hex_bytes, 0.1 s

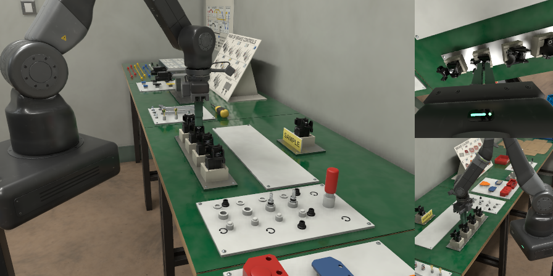R -26 314 965, 0 100 0, 12 0 -99, 5. Base. Camera 406, 0 35 94, 100 0 0

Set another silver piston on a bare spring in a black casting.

800800800800800800D17800800800
